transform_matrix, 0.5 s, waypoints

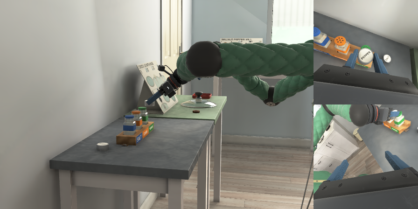R 650 -47 1006, -9 87 -49, 91 -13 -39, 110. L 846 213 898, 74 24 -63, 31 -95 0, 44. Camera 112 1831 1188, 39 -90 -17, -92 -40 -1
right matrix: 0.400 0.912 -0.088 0.650 0.478 -0.125 0.869 -0.047 0.782 -0.389 -0.486 1.006; gripper: 0.110
left matrix: 0.598 0.310 0.739 0.846 0.193 -0.951 0.243 0.213 0.778 -0.003 -0.628 0.898; gripper: 0.044

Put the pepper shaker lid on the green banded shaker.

right matrix: 0.401 0.912 -0.088 0.650 0.479 -0.126 0.869 -0.047 0.781 -0.390 -0.487 1.006
left matrix: 0.598 0.310 0.739 0.875 0.193 -0.951 0.243 0.222 0.778 -0.003 -0.628 0.895; gripper: 0.034
